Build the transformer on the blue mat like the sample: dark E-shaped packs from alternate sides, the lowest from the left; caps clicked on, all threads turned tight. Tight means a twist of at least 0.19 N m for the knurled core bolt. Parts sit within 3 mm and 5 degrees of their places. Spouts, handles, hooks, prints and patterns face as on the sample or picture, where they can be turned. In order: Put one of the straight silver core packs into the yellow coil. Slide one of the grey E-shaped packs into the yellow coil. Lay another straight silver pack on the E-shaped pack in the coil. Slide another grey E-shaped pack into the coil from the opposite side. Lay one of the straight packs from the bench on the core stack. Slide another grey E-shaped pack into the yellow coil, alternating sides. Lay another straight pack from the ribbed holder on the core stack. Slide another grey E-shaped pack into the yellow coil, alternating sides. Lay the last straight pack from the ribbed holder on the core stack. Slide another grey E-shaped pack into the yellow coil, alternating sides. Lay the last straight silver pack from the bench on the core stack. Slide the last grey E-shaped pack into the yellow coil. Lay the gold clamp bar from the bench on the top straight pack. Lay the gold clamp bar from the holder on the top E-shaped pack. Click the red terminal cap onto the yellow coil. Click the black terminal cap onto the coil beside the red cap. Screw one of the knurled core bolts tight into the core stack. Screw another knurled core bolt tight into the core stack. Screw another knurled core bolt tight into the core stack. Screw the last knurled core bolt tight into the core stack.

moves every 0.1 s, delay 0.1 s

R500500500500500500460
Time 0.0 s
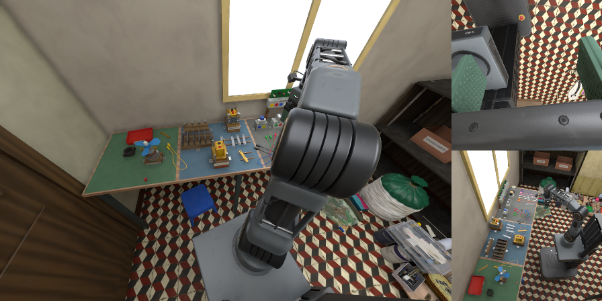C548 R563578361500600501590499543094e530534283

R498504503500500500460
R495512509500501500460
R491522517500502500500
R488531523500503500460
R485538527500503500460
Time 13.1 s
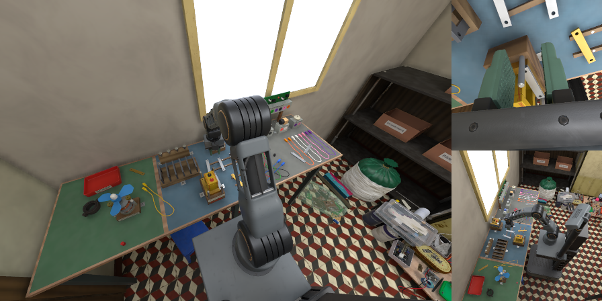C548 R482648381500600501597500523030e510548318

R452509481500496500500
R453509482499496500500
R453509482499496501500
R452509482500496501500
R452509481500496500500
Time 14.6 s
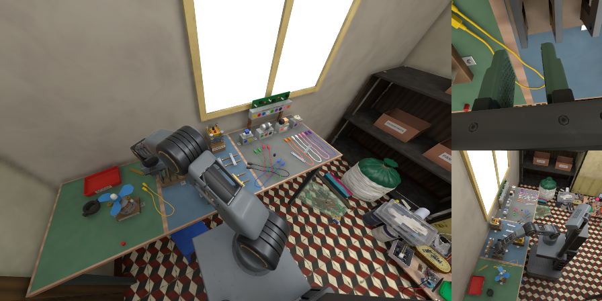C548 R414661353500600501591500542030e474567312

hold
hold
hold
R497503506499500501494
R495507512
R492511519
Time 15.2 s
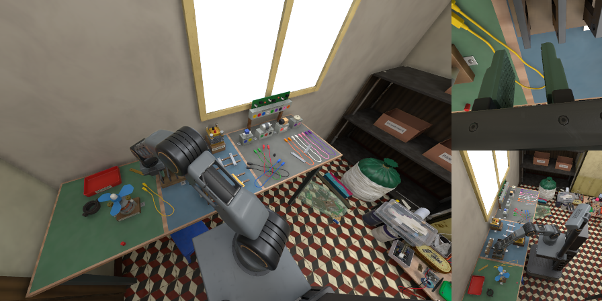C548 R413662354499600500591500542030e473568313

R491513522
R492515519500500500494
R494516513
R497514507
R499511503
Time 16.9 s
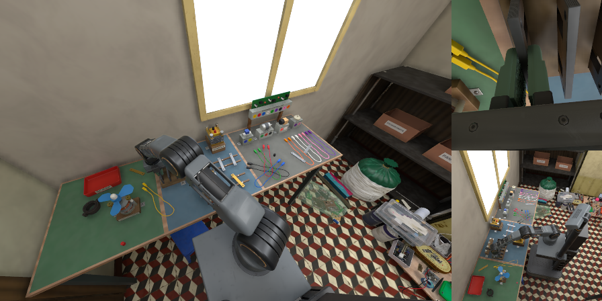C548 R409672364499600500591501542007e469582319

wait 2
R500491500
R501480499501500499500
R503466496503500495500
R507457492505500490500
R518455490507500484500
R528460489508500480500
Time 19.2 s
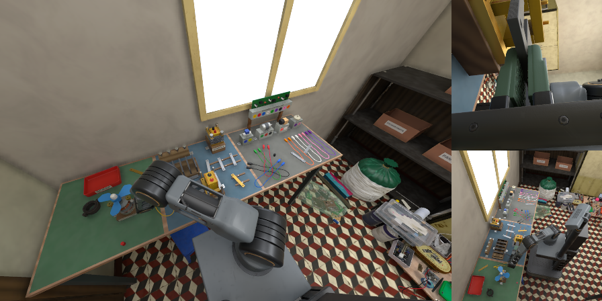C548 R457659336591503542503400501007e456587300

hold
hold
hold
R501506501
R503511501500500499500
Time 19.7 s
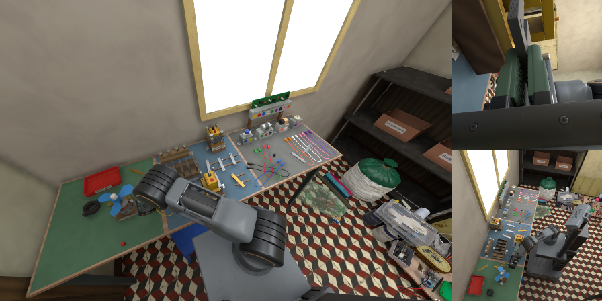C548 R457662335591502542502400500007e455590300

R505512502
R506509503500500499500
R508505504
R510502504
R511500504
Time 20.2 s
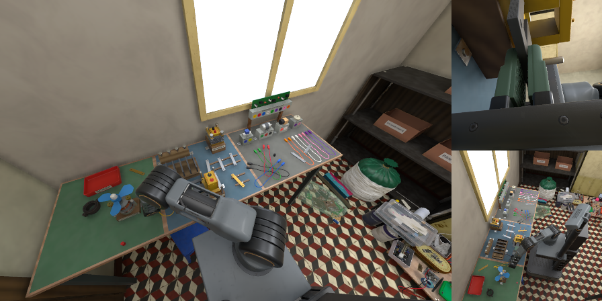C548 R460667337591501542500400500007e454594301

R511499505
R512499506
R514499506
R515499506
R514499506
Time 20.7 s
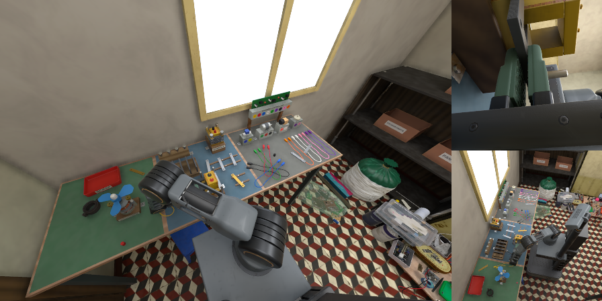C548 R467667340591501542500400500007e456592304

R511500505
R507500503
R503500501
hold
hold
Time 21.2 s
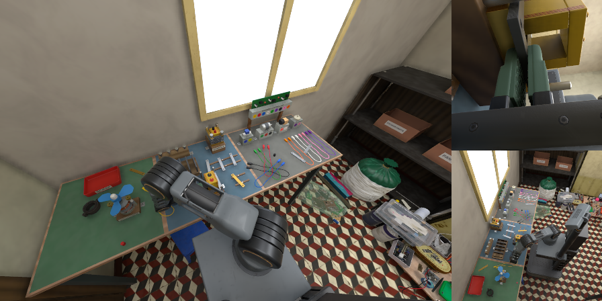C548 R471668342591501542501400500007e458590307

R501500500500500500506
hold
hold
R500500500
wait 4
R493500497
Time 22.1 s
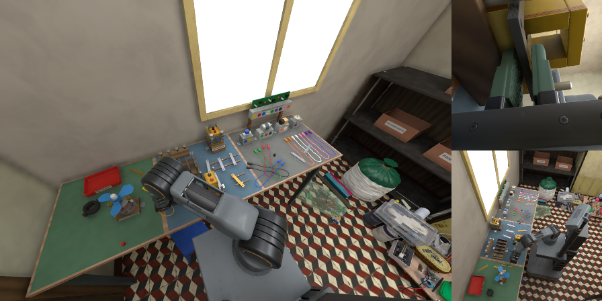C548 R471668342591500542501400500013e457590307

R488499495
R490495495
R496491498
R503492502
R508495504
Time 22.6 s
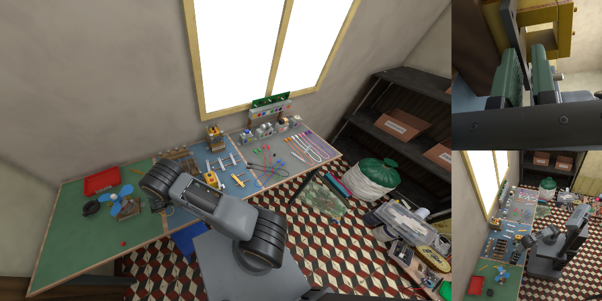C548 R467665340591501542501400500013e457590305

R509498504
R508499503
R506500502
R504500502
hold
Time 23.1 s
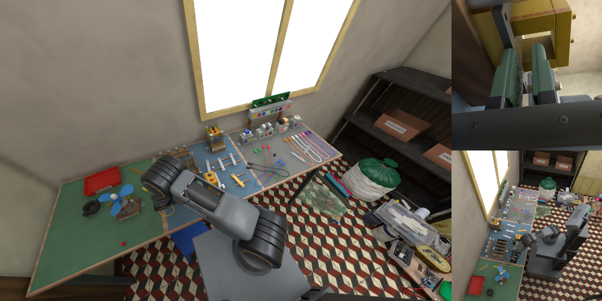C548 R471664342591500542501400500013e458587306

hold
R494495498500500500519
R489487496
R492472497499500502500
R501460502498500504500
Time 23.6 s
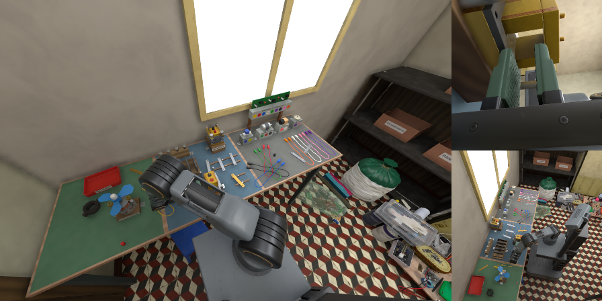C548 R469661341591501542501400500023e458586305

R512456511496501510500
R519460518494501516500
R527471525492502522500
R533485529490502527500
R535500533489502530500
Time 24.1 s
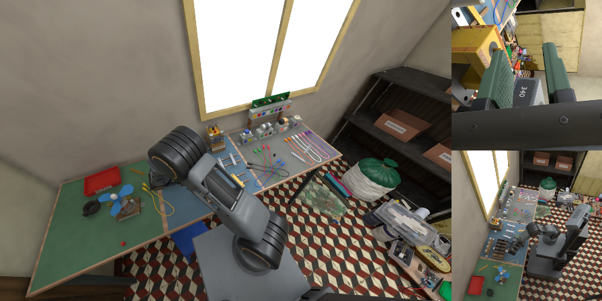C548 R478642350587530539528405511032e474561305

R535511533488502531500
R534520532488501531500
R533525531489501530500
R531528530490502529500
R529531529490502528500
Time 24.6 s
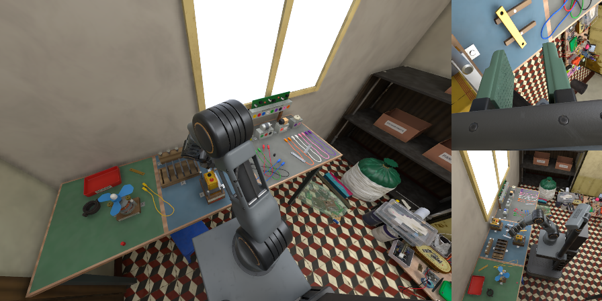C548 R496650367557579524574438528032e499547310

R527534528490501527500
R526535527490501526500
R525533526491501525500
R523530524493501522500
R518523518495500517500
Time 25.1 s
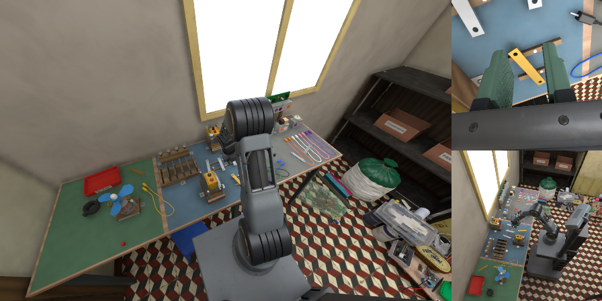C548 R510668382514599506593485532032e513552325

R511515512496500512500
R505507505498500506500
hold
hold
hold
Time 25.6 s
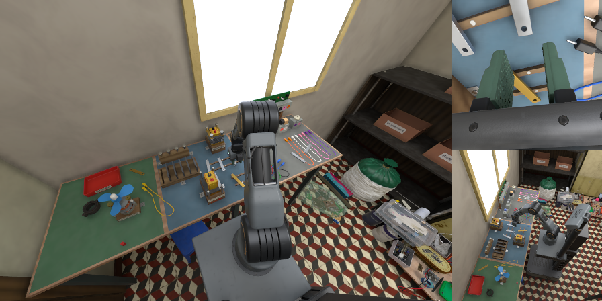C548 R514673386500600501595500532032e520558332

R500507500499500500493
R499515501
R500522501
R500522500
R500519500
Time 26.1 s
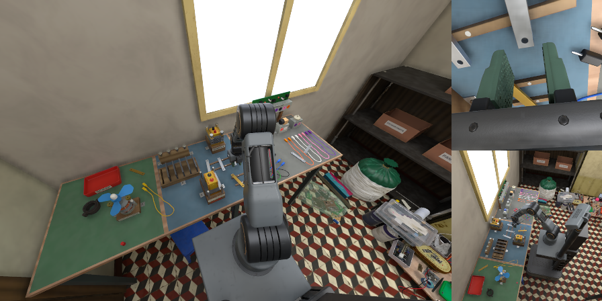C548 R514680386500600500595500532029e520561335

R500513500
R500507500
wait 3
R500500500500500500494
hold
hold
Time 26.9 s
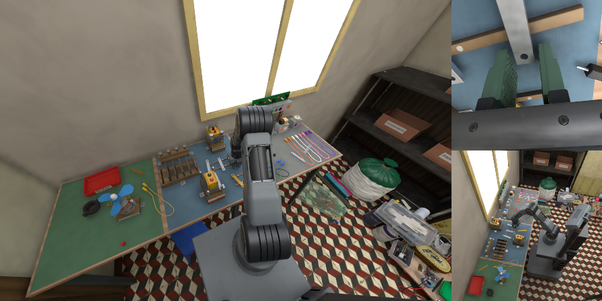C548 R514685387500600500595500532025e520565338

hold
R500500499500500500494
hold
R500500500500500500494
hold
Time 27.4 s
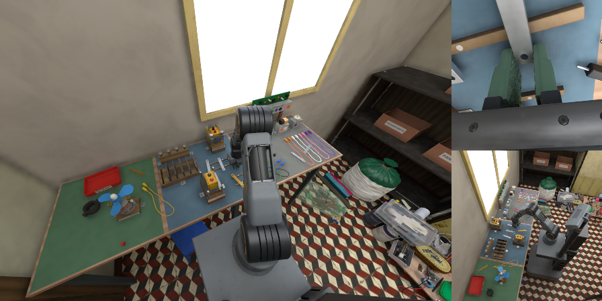C548 R514685386500600500595500532016e520565338

R500500500500500500494
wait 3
R500491500
R499480499
R495469493
R490464485500499500500
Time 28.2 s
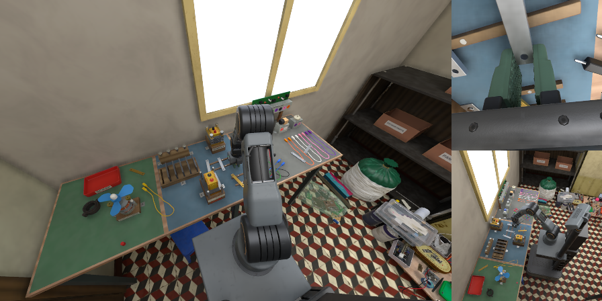C548 R514681386500600500595500532016e520563336

R483464474500498500500
R478467466500498500500
R475469463500498500500
R475469463499498500500
R475469462499498500500
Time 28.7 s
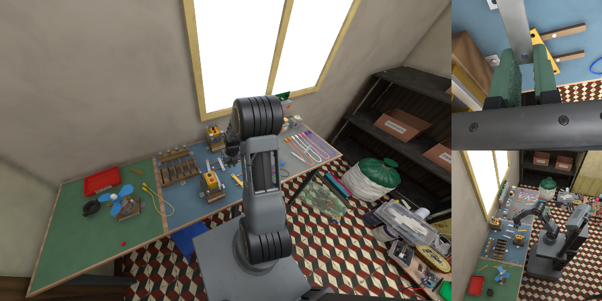C548 R504661370500600501594500535016e516545315

R475470462499498500500
R475472461500498501500
R474475460500497501500
R473482458
R471489457499498500500
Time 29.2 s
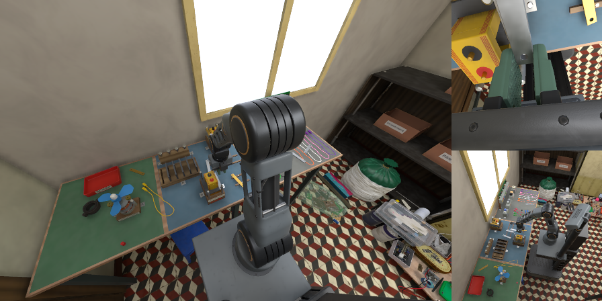C548 R492648351500600501592500539016e516537297

R472499458499497500500
R475506462
R483512475
R491515488500499501500
R497511497
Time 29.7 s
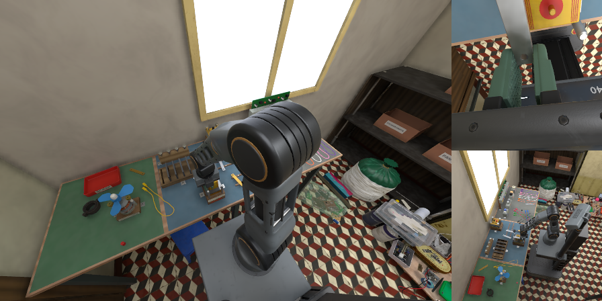C548 R480648331500600500591500542016e516535288

hold
R500500500500500500500
hold
R500501500
R500505500
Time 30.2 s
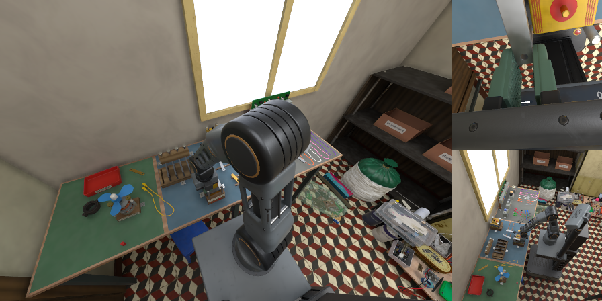C548 R479651330500600500590500543016e514536290

R500510501
R500512501501501500500
R501513500
R501515500
R500518500
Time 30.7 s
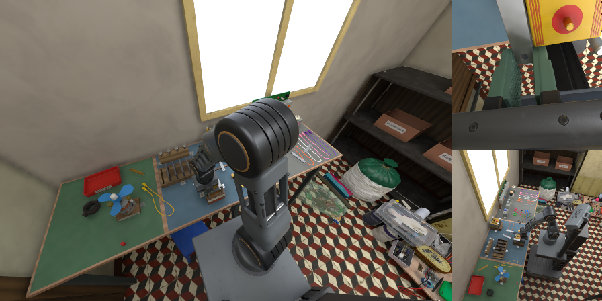C548 R479656330500600500591500542016e511537293

R500519500
R500518500
R501514500
R501510500
R501505500
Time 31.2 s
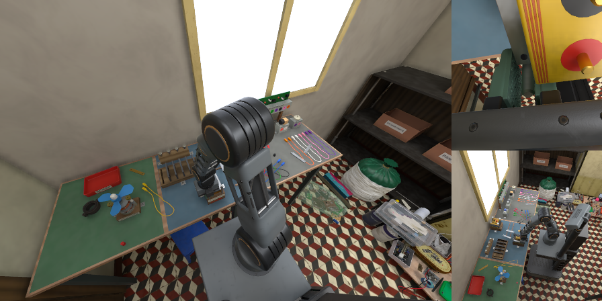C548 R479665330500600500591500542016e505540300

hold
hold
R500501500500500500510
R500501500500500500505
hold
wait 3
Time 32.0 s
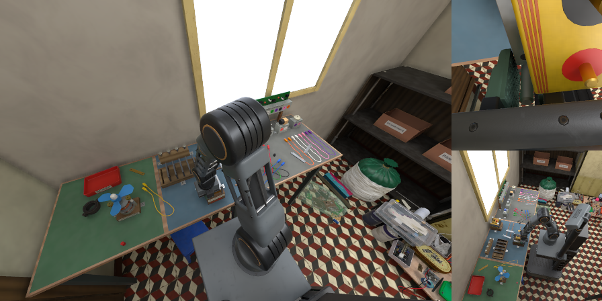C548 R479666330500600500591500542021e504541301

hold
hold
hold
hold
hold
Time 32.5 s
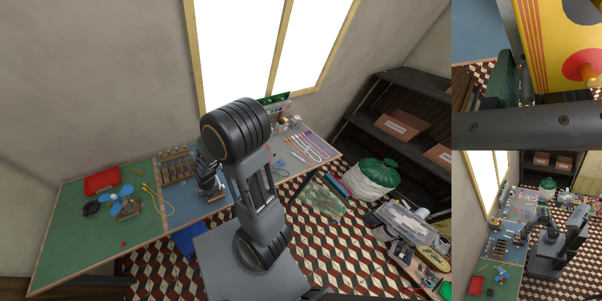C548 R479666330500600501591500542021e504541301

R500491500500500500509
R500481500
R500472500
R499468501
R497463507
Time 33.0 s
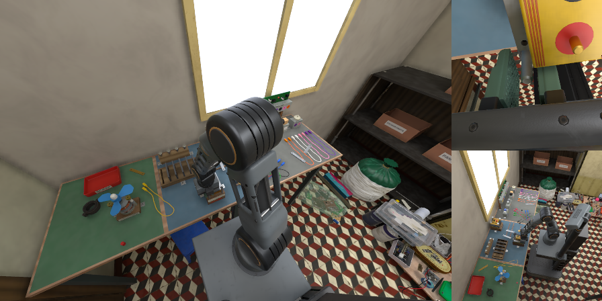C548 R479659330500600501591500542021e509538296

R494463514
R486475530
R479491543
R476503549
R477508549
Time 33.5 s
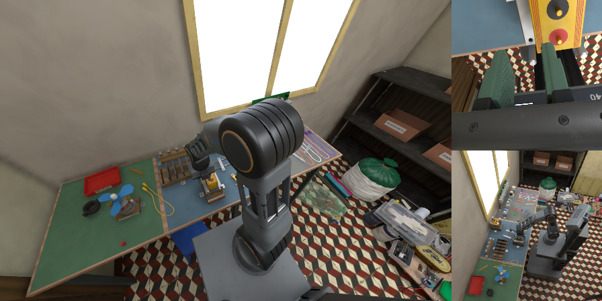C548 R473645342500600500591500542030e512537294

R478516547
R479523545
R481528541
R483528536
R487524527
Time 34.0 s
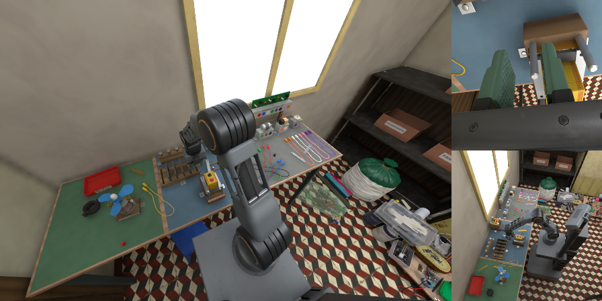C548 R462654366500600500591500542030e499549314

R491517518
R496508508
R499503502
hold
hold
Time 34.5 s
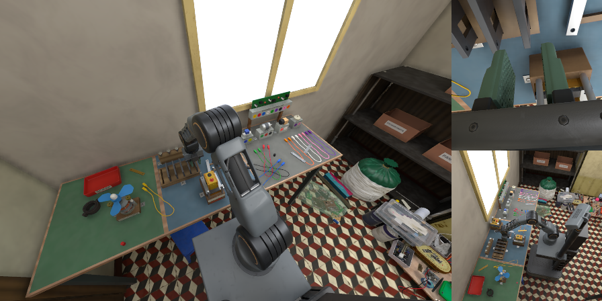C548 R457661374500600500591500542030e495556321

R497503506500499500494
R495506512
R492511518
R491513521500500500494
R492515518
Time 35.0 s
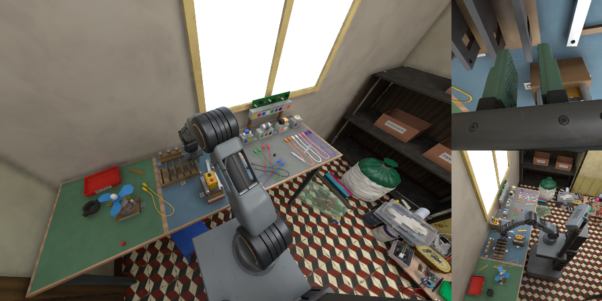C548 R455664379500600500590500543024e493560325

R494515513
R497514506
R499511502
R500506500
R500502500500500500497
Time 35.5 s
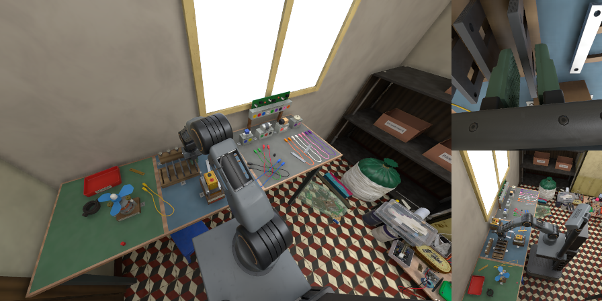C548 R453671384500600500590500543019e490568330

hold
hold
hold
hold
hold
R500500499500500500494
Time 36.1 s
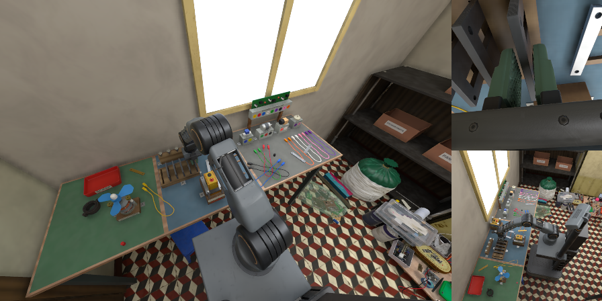C548 R453672384500600500590500543016e490569330

hold
R500500500500500500497
hold
R500500500500500500497
hold
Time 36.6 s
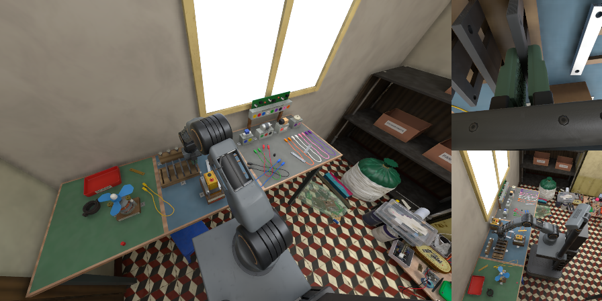C548 R453672384500600500590500543007e490569330

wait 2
R500491500
R500480500500500501500
R501467496498500506500
R505458491495500511500
R515456490492500518500
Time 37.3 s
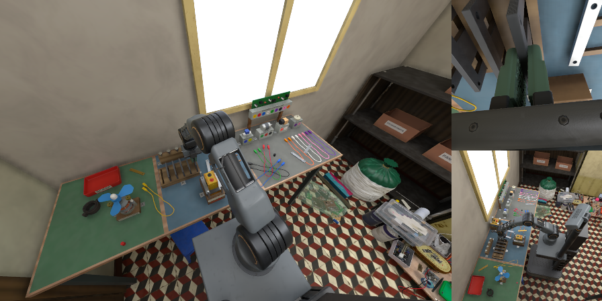C548 R453665383497600499590503543007e492564327

R527459491490500523500
R537464493489500526500
R542469494488500527500
R546478495487500528500
R549487496487500529500
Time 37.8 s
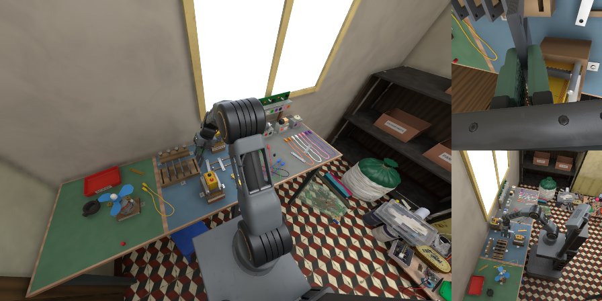C548 R467645379458589481580546538007e510551323

R550500496487500529500
R547511497487500528500
R539525497489500523500
R531531495492500519500
R522510486493500517500
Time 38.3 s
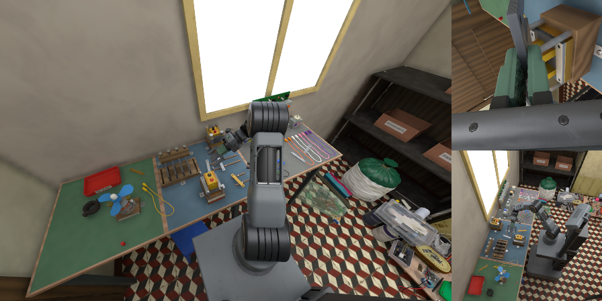C548 R492647377423552464547585523007e528561335

R516487475492500518500
R515491465491500521500
R516513462490499522500
R513531470491499518500
R508537478494500512500
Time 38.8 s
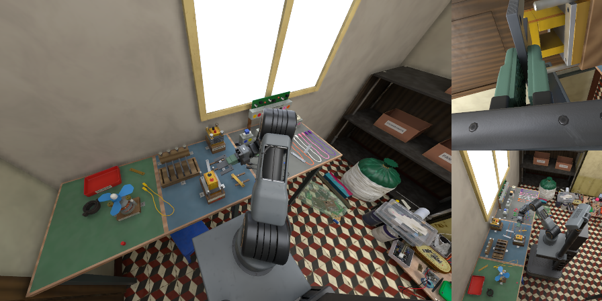C548 R502650364411516458513599508007e539571341

R504533487496500507500
R503523493498500504500
R501511497
R500503499
hold
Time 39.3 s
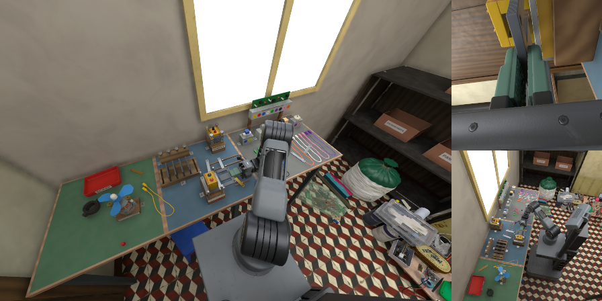C548 R505665357409501458500600501007e543586348

hold
R496501498499499501500
R492502496
R490502496499499501500
R490500496
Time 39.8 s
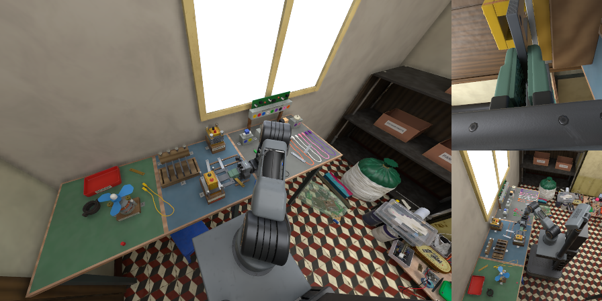C548 R503666356410500457500600501007e542587348

R490499495
R489499495
R488499494
R486500494
R485500494
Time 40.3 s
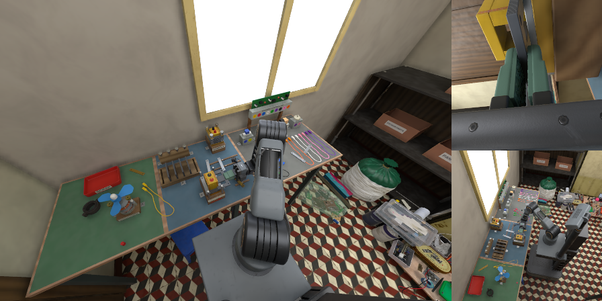C548 R497666354410500456500600500007e538586348

R486499494
R490500495
R494500497
hold
R499500500
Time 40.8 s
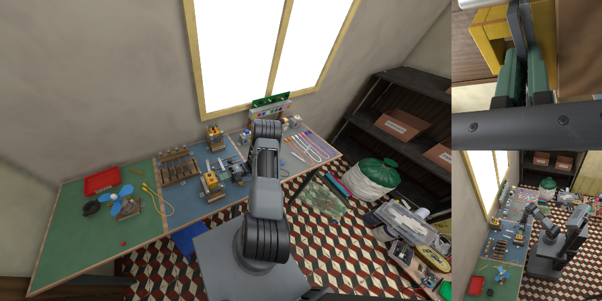C548 R491666351410500456500600500007e534585349

hold
hold
R500500500500500500506
hold
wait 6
R506500503
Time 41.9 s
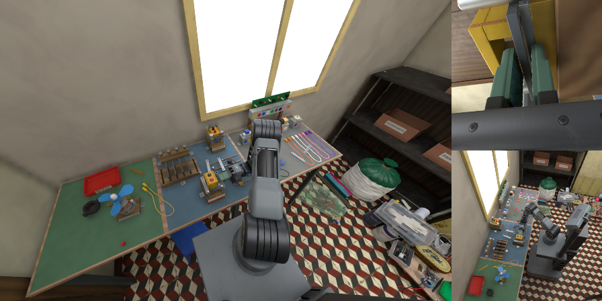C548 R491666351410500456500600500013e534585349

R512499505
R511495505
R504492502
R497492499
R493495497
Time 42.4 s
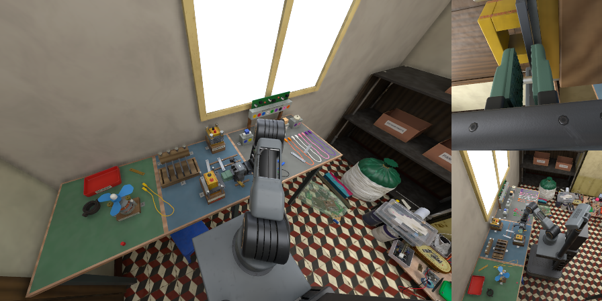C548 R495664353410500456500600500013e536584348

R491498496
R491499496
R494500497
R497500499
hold
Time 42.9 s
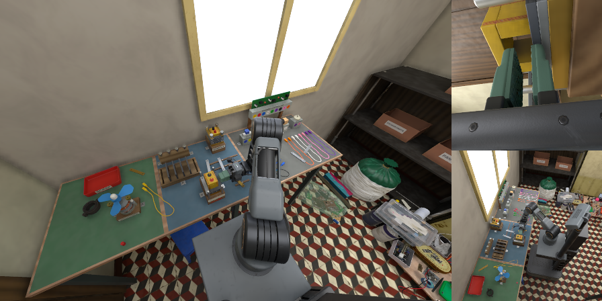C548 R491663351410500456500600500013e534582348

hold
hold
R508498503500500500519
R518496507501500498500
R532499511504499493500
R542503514507499488500
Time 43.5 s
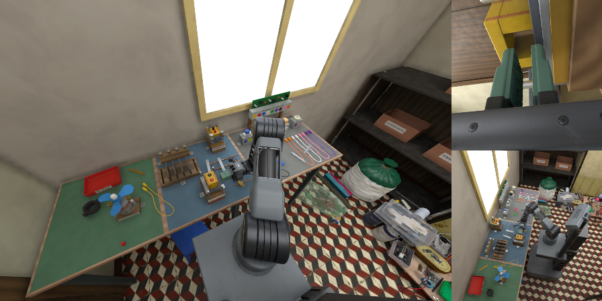C548 R495662352410501456501600501013e536581347

R549506515509498486500
R552507516510498484500
R553507516510498483500
R554507516510497483500
R554508516510497484500
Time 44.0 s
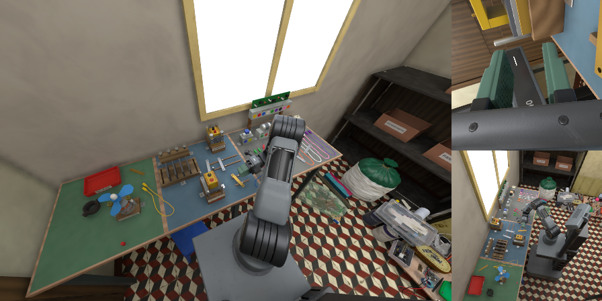C548 R520665361415531457526595517032e549576342

R554508517510498484500
R554507517510498483500
R554507517510497483500
R554507518510497483500
R555507518510498483500
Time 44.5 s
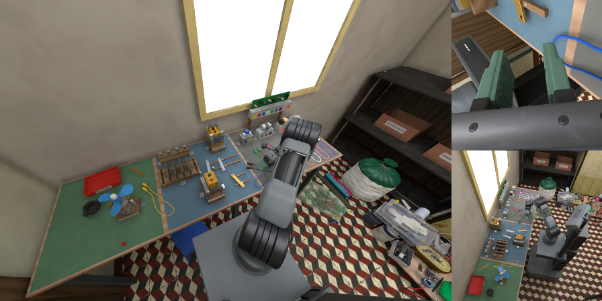C548 R549668370431561462551579535032e558576338

R555506518510498483500
R555507517510498483500
R555507518510498483500
R555506518510497483500
R555506518510497483500
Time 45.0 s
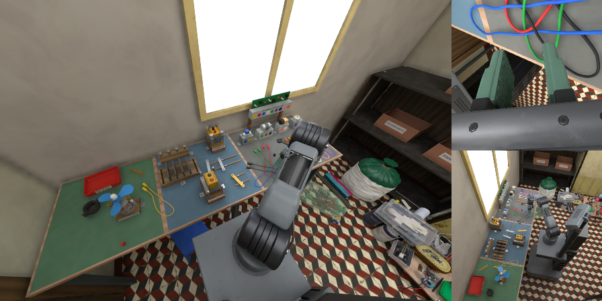C548 R578671380454585474569553549032e565579336

R555506518510498483500
R556506518510498483500
R555505518510498484500
R552505518509498484500
R547504516508498485500
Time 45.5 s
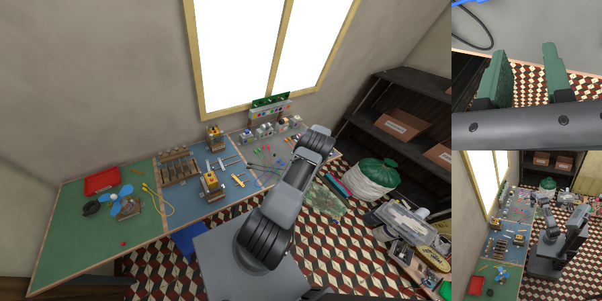C548 R607674390482598489578521559032e571587335

R537503513507498488500
R526503509505498492500
R514502505503499496500
hold
hold
